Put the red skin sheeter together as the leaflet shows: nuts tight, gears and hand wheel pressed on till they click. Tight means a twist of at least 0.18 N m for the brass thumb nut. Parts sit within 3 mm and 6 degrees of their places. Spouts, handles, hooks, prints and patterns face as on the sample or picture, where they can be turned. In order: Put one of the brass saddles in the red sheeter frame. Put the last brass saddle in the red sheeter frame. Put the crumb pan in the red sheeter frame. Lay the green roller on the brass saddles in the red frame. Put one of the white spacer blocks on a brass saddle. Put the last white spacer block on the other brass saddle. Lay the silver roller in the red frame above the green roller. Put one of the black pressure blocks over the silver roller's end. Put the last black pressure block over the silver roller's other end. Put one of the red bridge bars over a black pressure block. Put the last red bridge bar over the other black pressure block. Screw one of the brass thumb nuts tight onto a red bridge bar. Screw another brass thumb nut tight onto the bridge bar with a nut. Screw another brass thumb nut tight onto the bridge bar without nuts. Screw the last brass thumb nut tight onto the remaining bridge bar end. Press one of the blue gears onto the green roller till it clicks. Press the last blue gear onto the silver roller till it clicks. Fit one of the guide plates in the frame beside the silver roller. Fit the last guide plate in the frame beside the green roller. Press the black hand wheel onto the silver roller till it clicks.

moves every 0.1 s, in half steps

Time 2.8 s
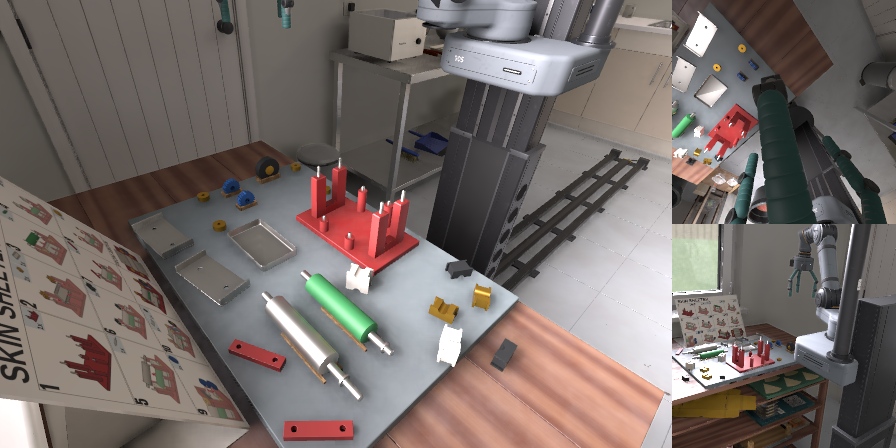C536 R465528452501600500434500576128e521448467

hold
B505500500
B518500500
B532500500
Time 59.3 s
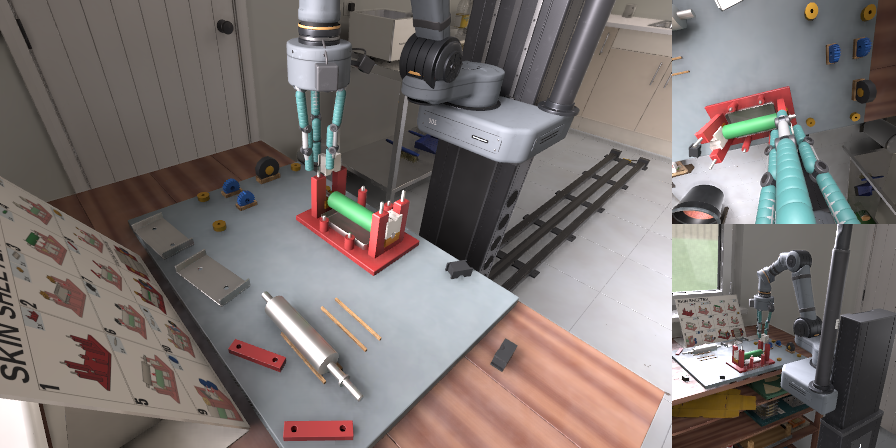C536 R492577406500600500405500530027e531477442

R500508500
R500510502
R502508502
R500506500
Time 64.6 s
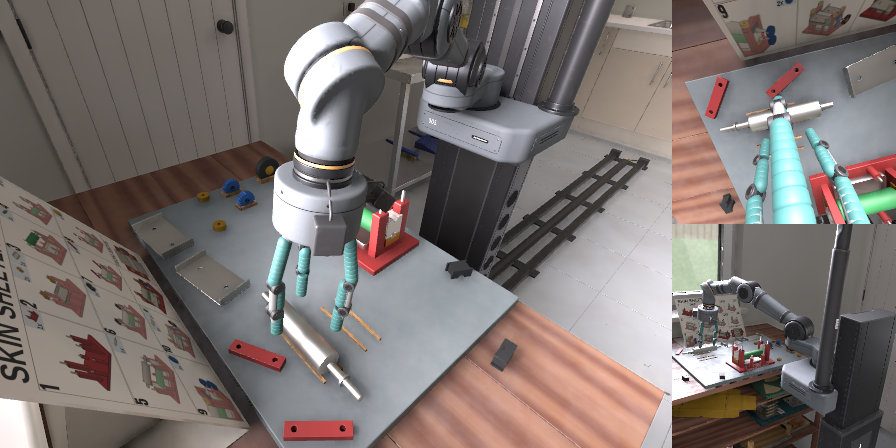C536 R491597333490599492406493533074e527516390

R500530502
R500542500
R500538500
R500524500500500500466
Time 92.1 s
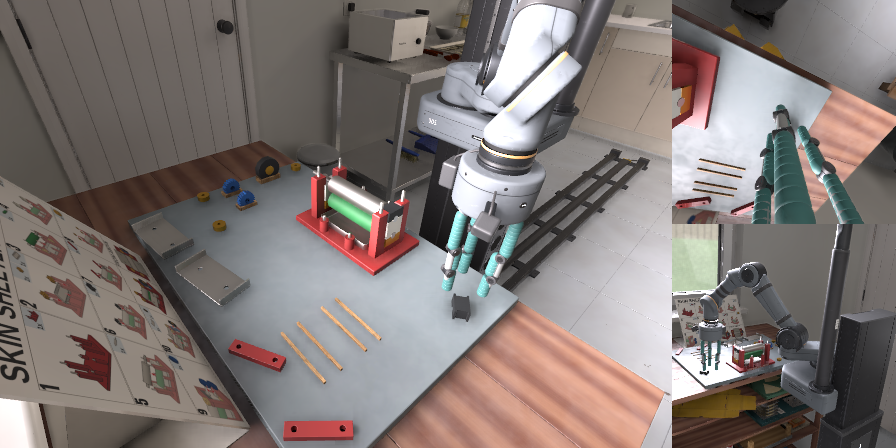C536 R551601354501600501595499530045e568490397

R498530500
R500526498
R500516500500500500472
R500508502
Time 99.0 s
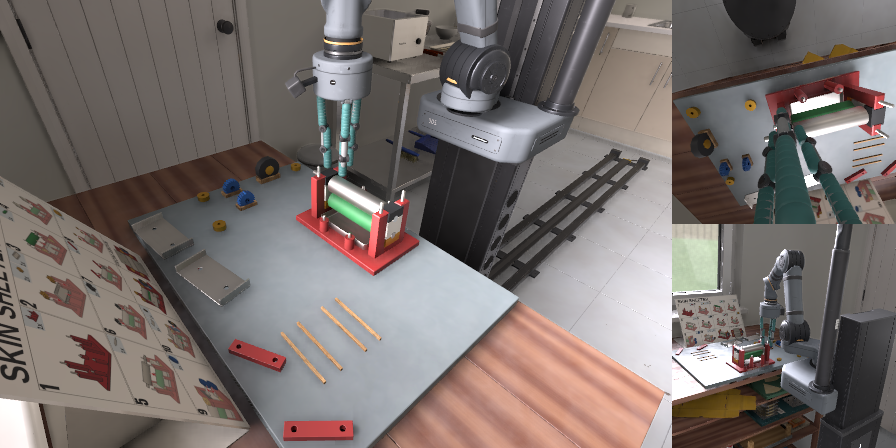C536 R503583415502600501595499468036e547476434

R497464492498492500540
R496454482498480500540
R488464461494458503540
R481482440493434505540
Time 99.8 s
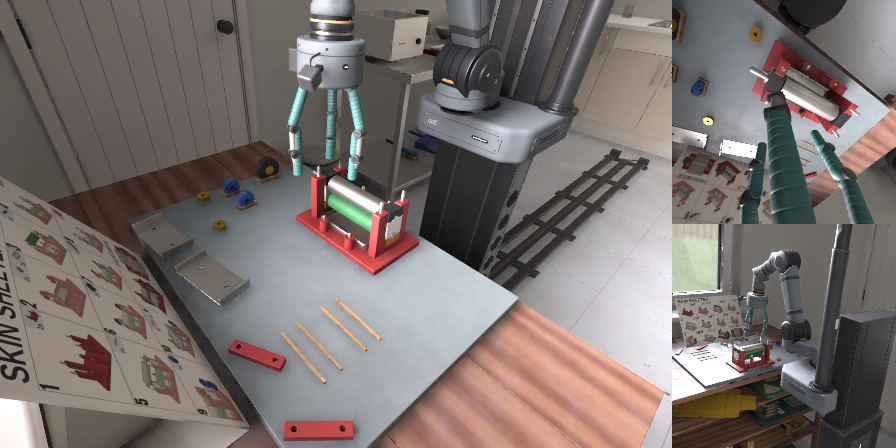C536 R496574393498600493586506550095e542478429

R472518411492402515500
R472526411492404517500
R472532409492404519500
R470534411492404521500
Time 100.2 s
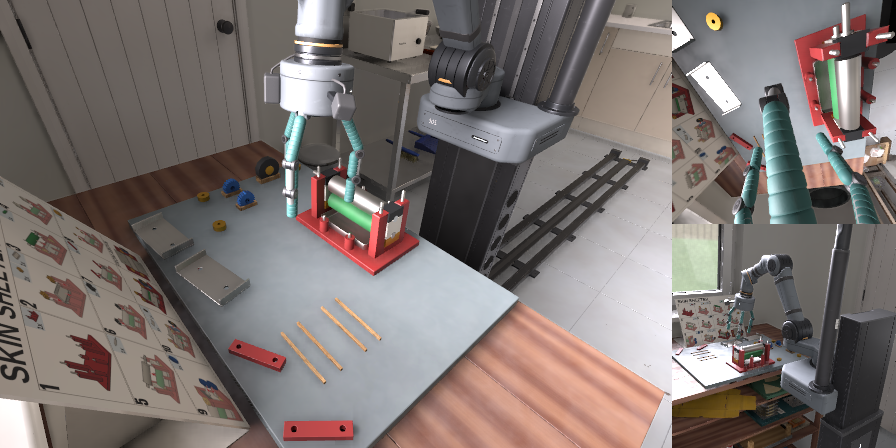C536 R490580373495599485529516594109e534483421

R470538411493406523500
R470538411493406525500
R470538411495406527500
R470538409495406529500
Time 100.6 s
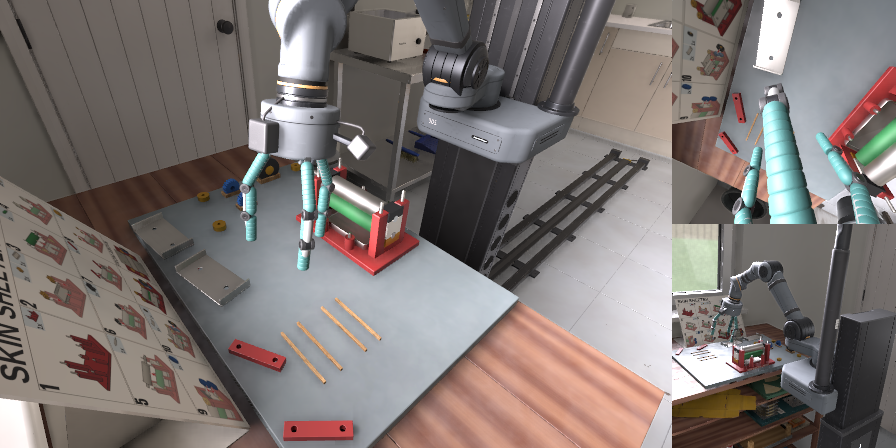C536 R484588354492597477457517589109e526492411

R470538409495406531500
R468536411498408532500
R468532411498408534500
R470528413498410536500
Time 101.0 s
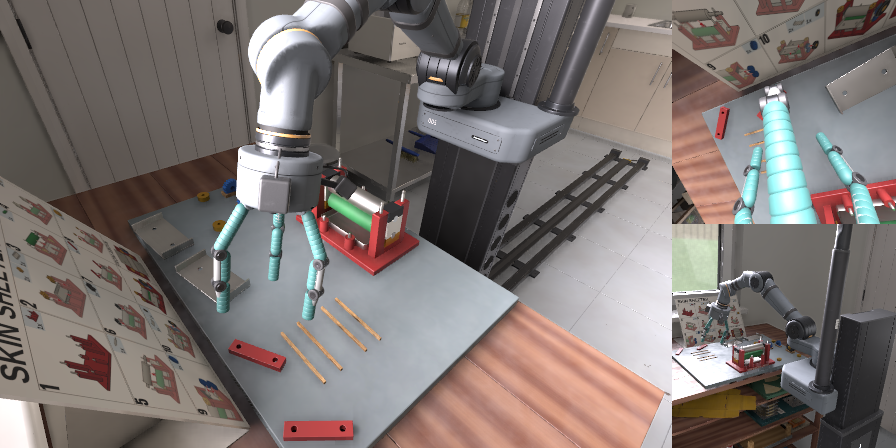C536 R477596335489595470407501538109e520507401

R473520423498422534500
R476514434499436528500
R485508457498458518500
R491504477497480510500
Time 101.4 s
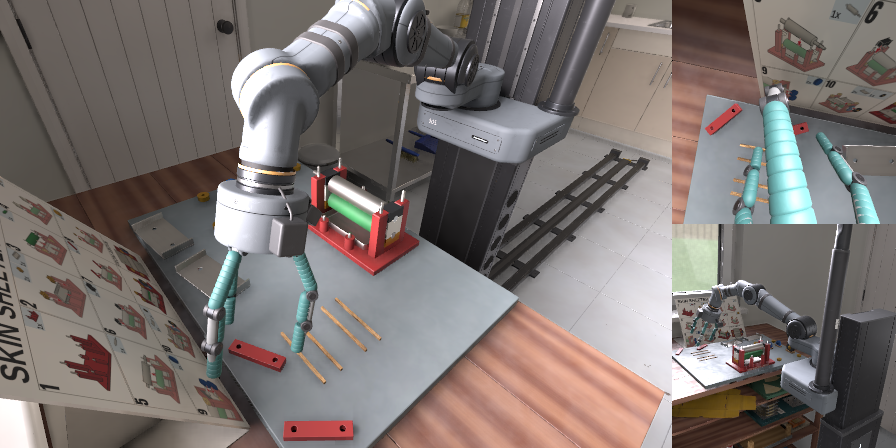C536 R473599321487592464402482490109e517521395

R495498491499494506500
hold
hold
hold
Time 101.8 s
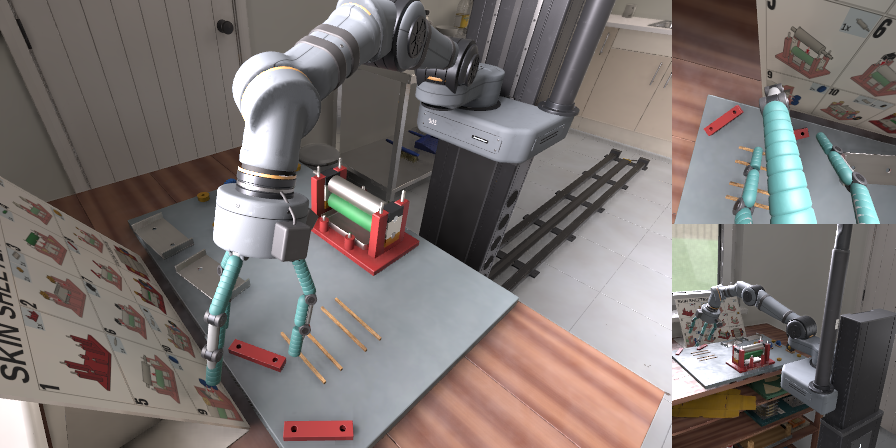C536 R473599320485592463403480488109e517522395

R498504502498500498494
R498506502
R498506502
R500506500
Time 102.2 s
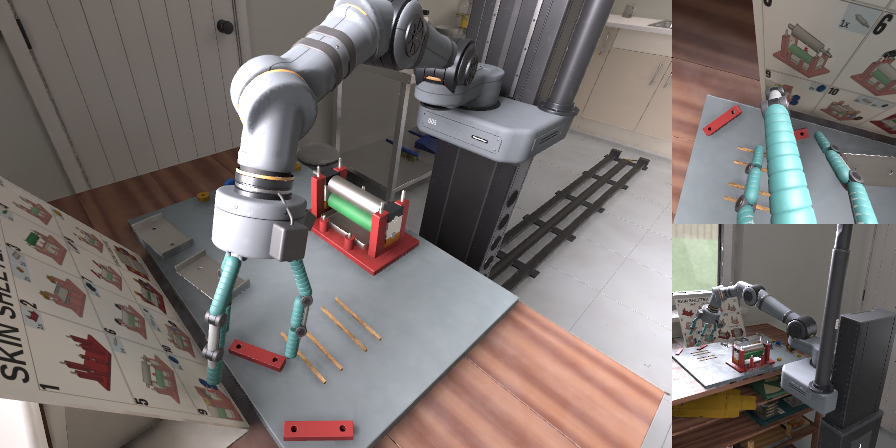C536 R472600320486592462403480488103e517521395

R500506500
R500510500
R500518502
R500524502
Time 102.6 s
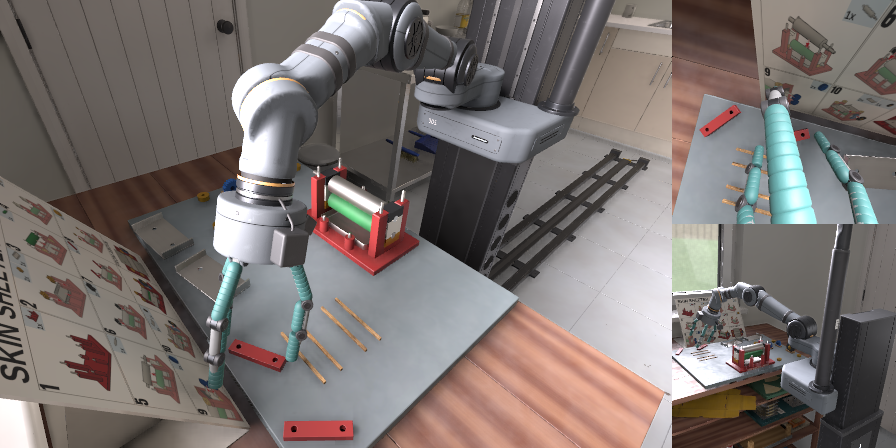C536 R472603320486592462403480488103e516522395

R498520500
R500514500500498500478
R500506500
R500502500
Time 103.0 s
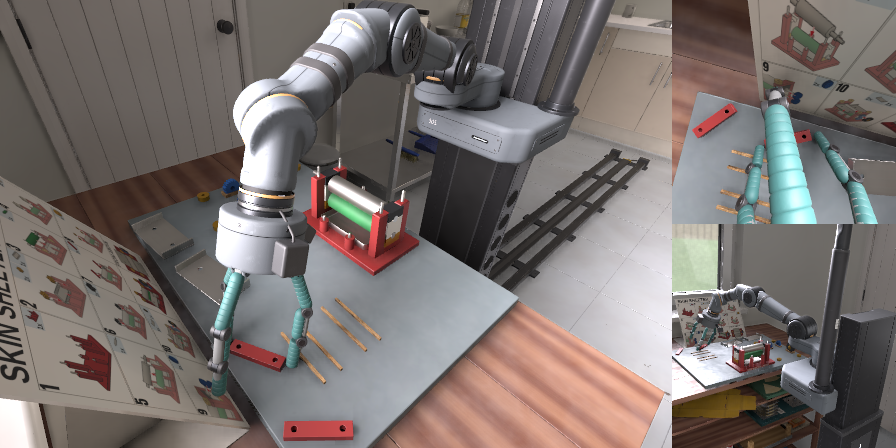C536 R472606321487592462403480487100e516524395

hold
hold
hold
hold
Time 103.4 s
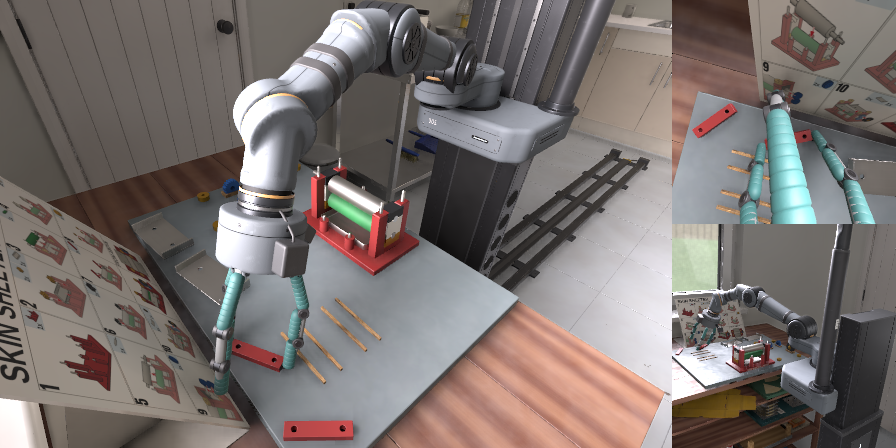C536 R472606321487592462403480487093e516524395

R498494500
R500484502
R507460507500496500500
R516440518502490500500
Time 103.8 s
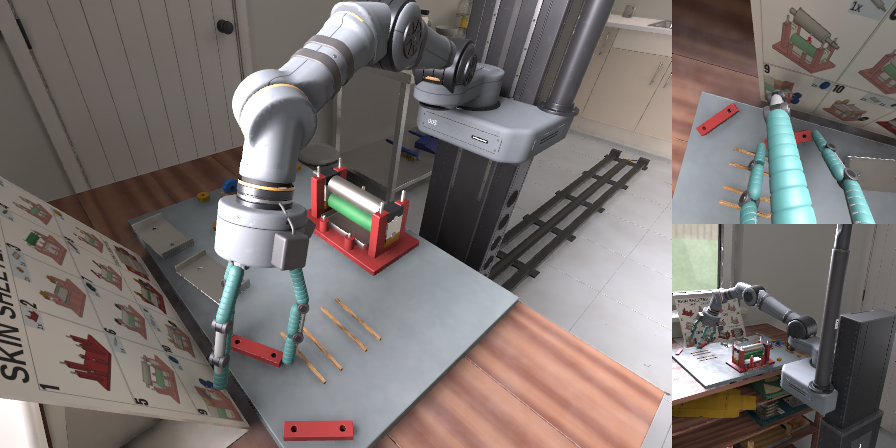C536 R473602321487591462403480486093e516520396

R530426533504482500500
R543424543504476498500
R550424551506472497500
R554428554506470497500
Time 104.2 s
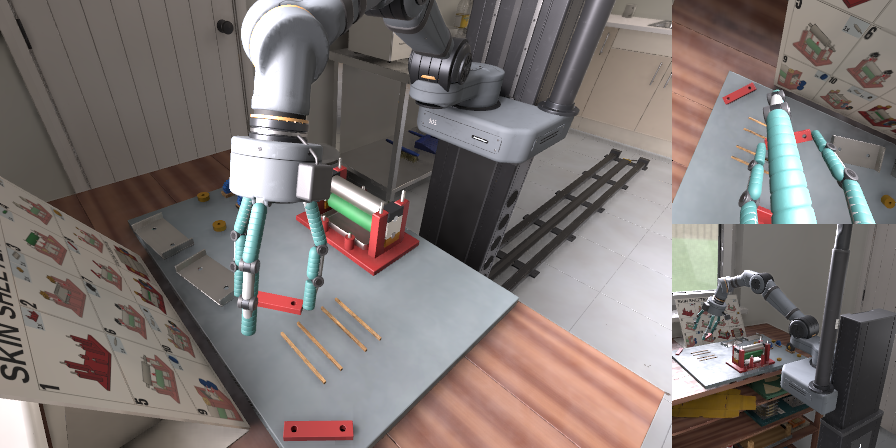C536 R481586329493592462407481470093e519505405

R557432556506470499500
R559440558506468499500
R559460560506466497500
R559480562504466496500
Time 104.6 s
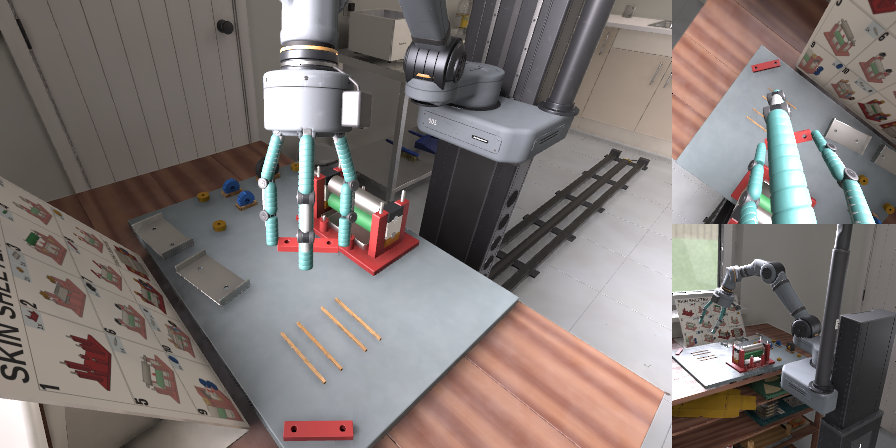C536 R493573342501593464416481448093e524491416

R559494562502466496500
R561498561502466498500
R561500560502466498500
R559502560502464498500
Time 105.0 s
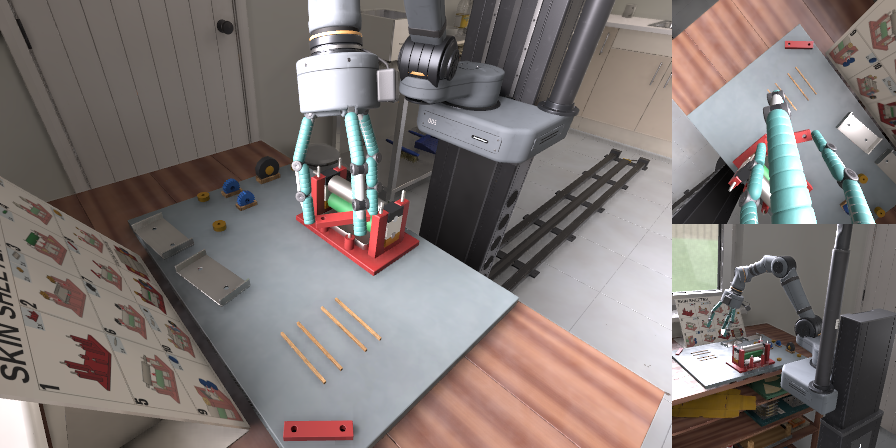C536 R506572355511593466431482429093e528484427

R559504560500464496500
R559504560498466496500
R559502560498466496500e518482538
R559502560498466496500
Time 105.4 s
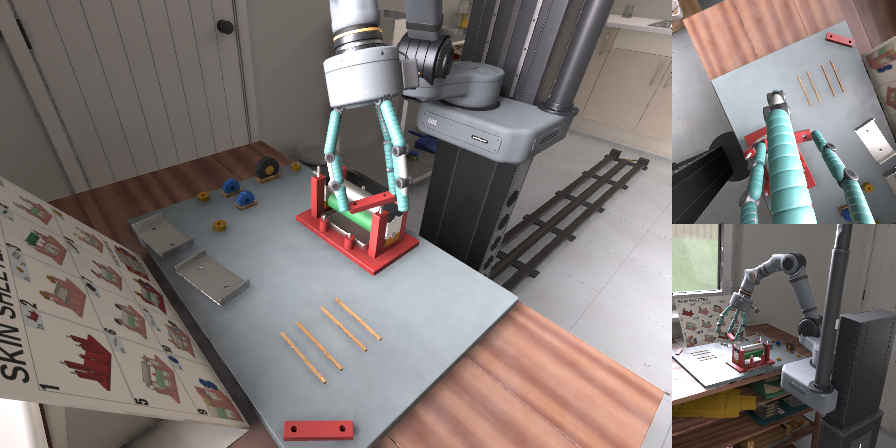C536 R518572368521592468451481415093e531479437

R552504550498472496500
R541502542498476496500
R527502527500484498500
R513500513500492498500
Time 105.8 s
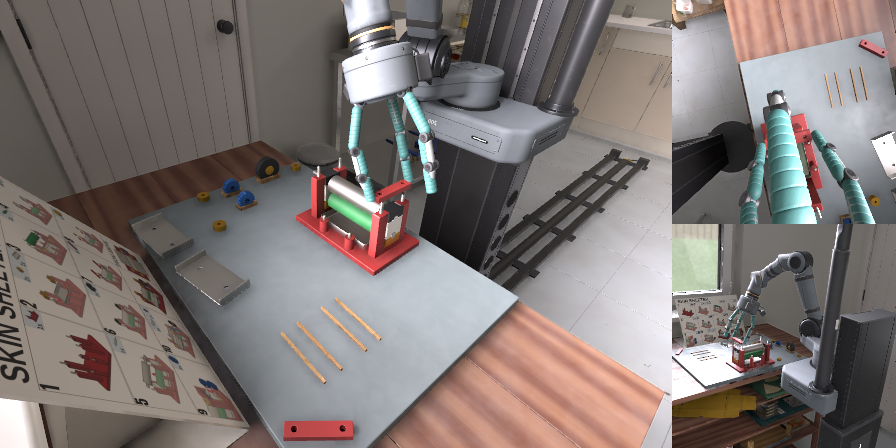C536 R527573377528591470466480408093e533477444

R506500503
R500500502
hold
hold
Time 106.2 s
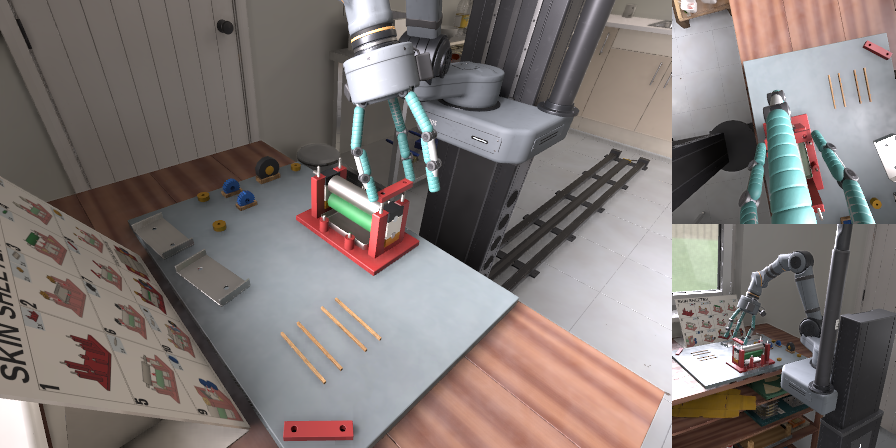C536 R528573377529591470468480408093e533477444

R500504502
R500508502
R502510502
R500510500
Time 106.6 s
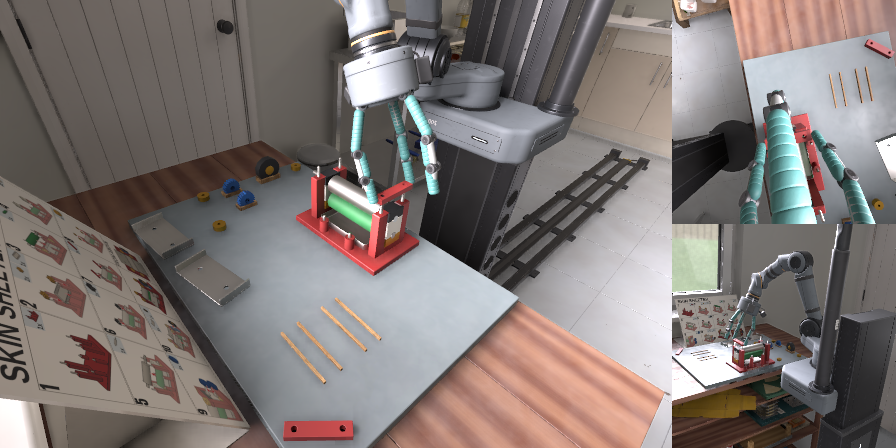C536 R528574378529591470468480408093e533477443

R500508500
R500510500
R500518500
R500524500
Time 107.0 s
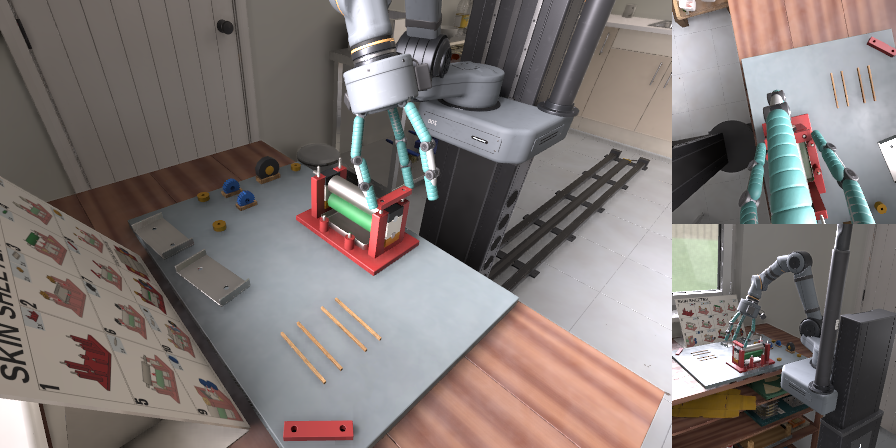C536 R528577378529591470468480408093e532478442

R500520500
R500510500
R500504500
hold
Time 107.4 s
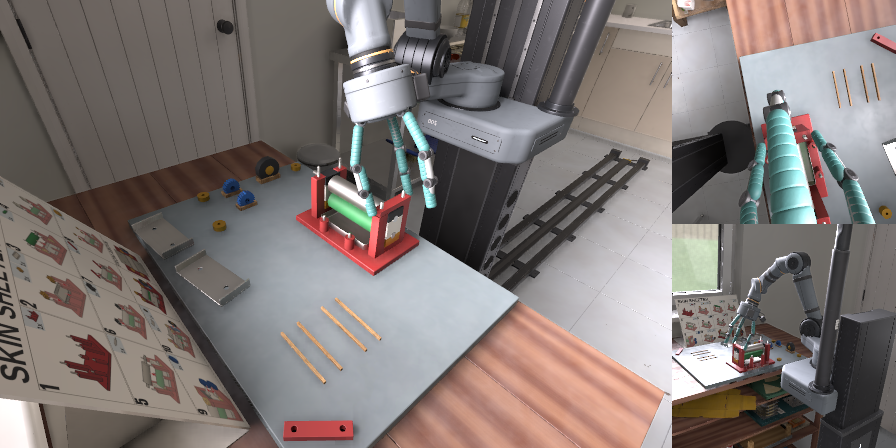C536 R528580378529591470467480408093e531479441

hold
R500502500500498500510
R500502500500498500509
R500502500
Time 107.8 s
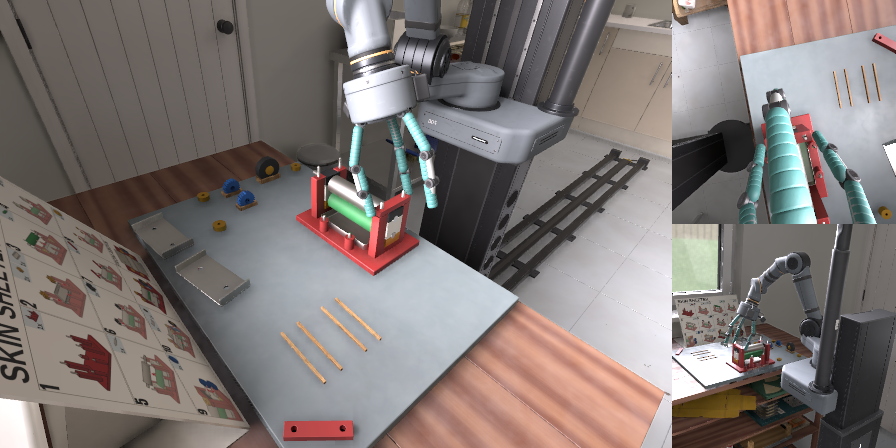C536 R528580378529591471468480407100e531479441

hold
hold
hold
R500492500
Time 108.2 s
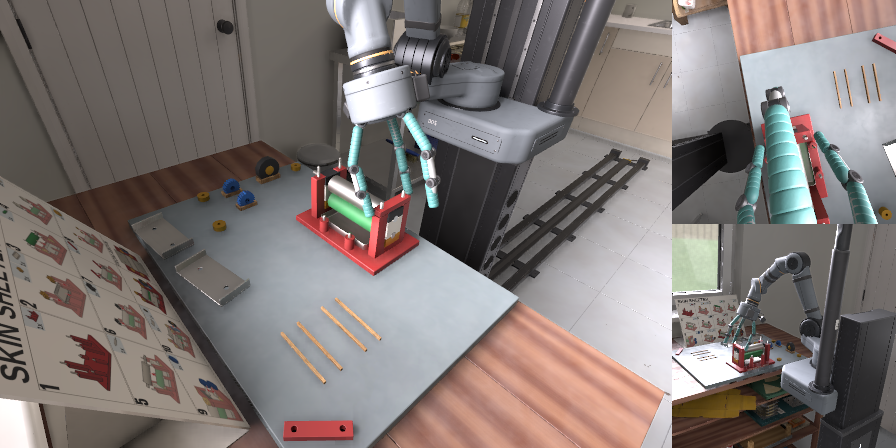C536 R528580378529591471468480407102e531479441

R500484500
R497470494500502500500
R494460485500504500507
R486468463500510500500
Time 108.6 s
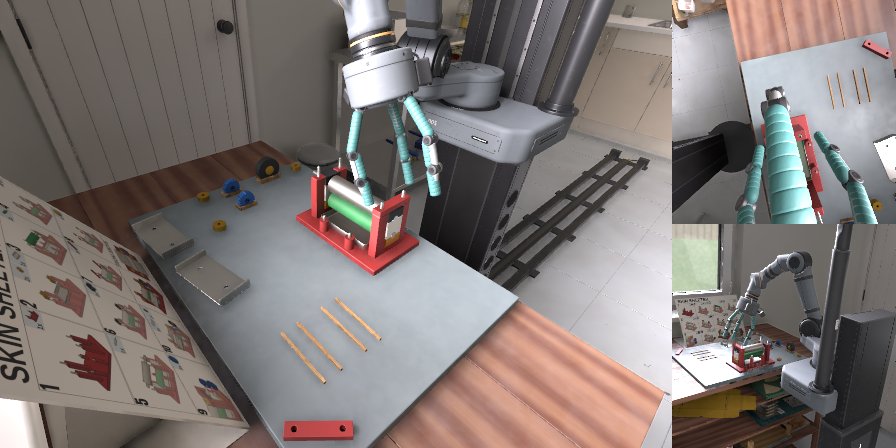C536 R527573375528591470466480408104e533478442

R477484438498516500500
R468496417496522500500
R463502404494526503500
R462508400494526501500
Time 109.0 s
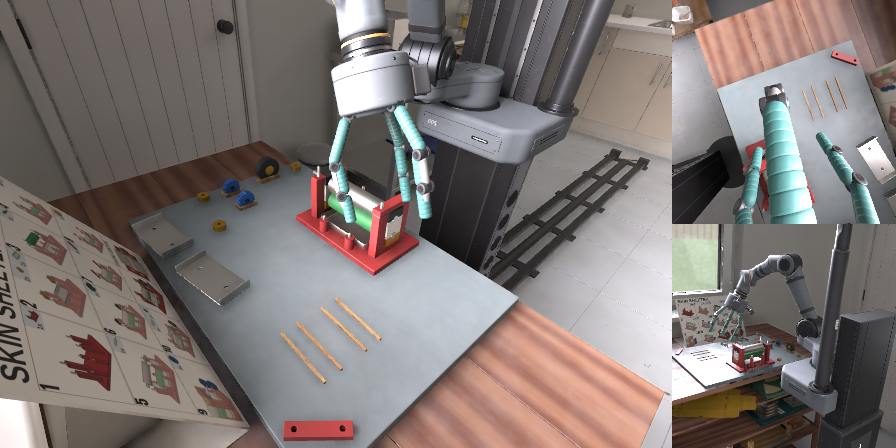C536 R520573357522591464451478415109e531481432

R462516400492526501500
R460528400492528501500
R461538402492528501500
R461544404490526499500
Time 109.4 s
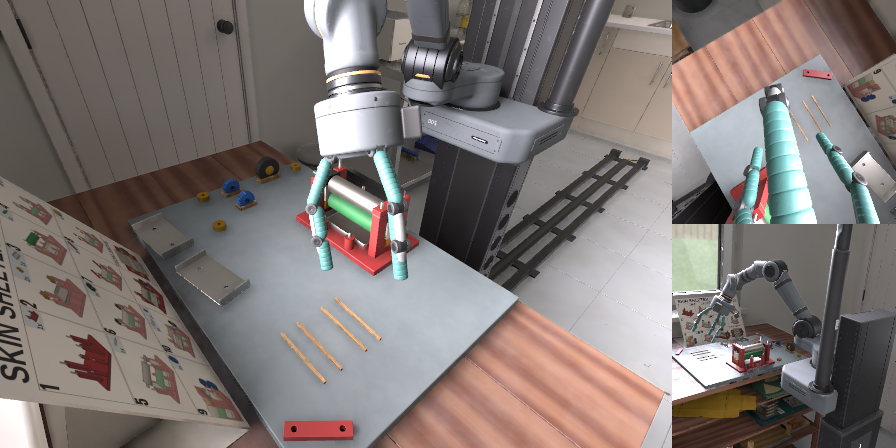C536 R512580336515589457436475427109e528490417

R461546406490524499500
R461548406490524499500
R463548406490524499500
R463548406488526497500
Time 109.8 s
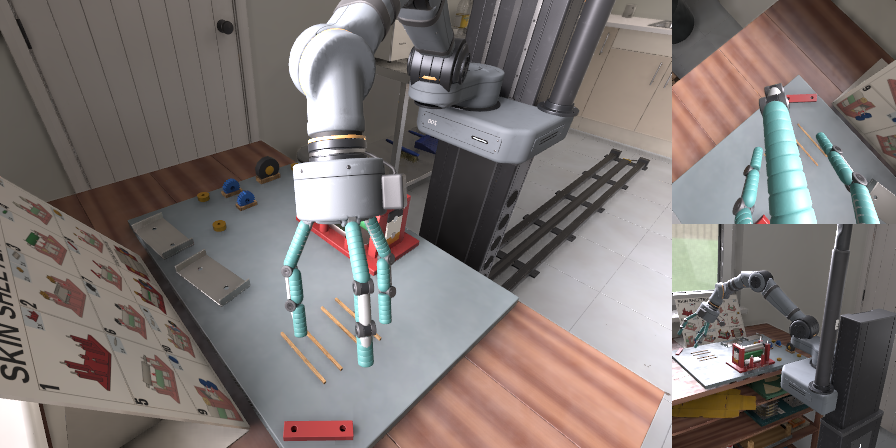C536 R504590316509586450424473441109e525503403

R463544406488526497500
R466538413490522499500
R471530425490518499500
R480518450492512499500
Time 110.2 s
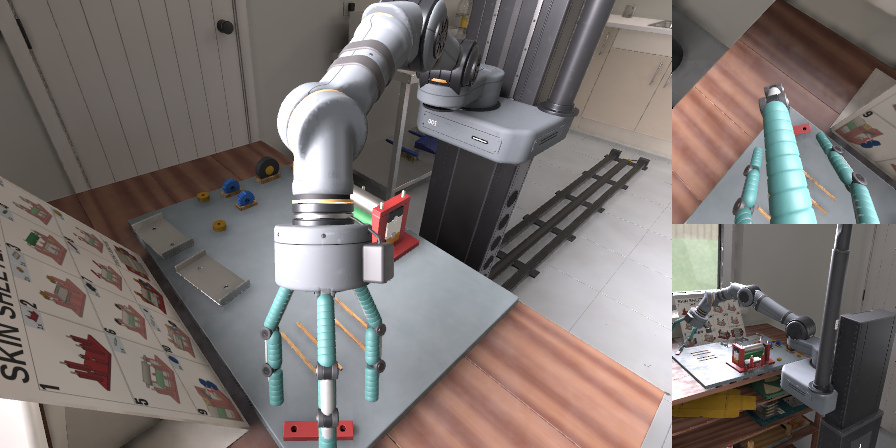C536 R497598299503583444415472455109e524521391

R487508473494508501500
hold
hold
hold
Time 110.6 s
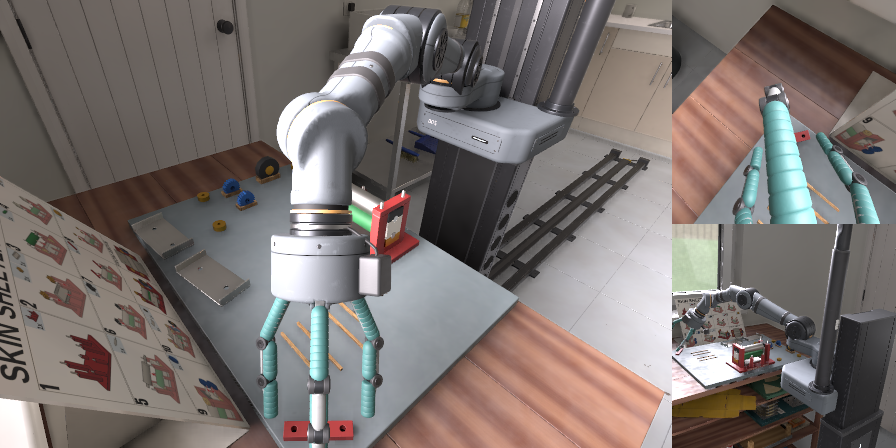C536 R496598297501582442414471457109e524524389

R498500498
hold
hold
R500504500504500500500
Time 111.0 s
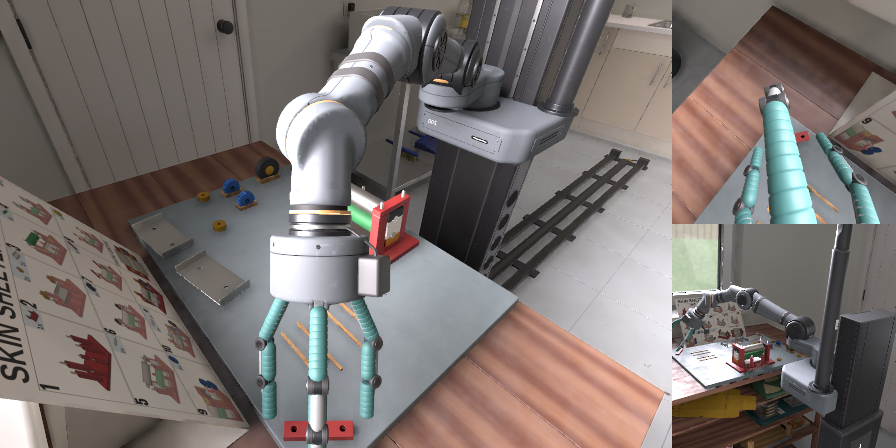C536 R496598297501582442414471457109e524525389

R500512502506498499500
R500524502
R498530502
R498524502
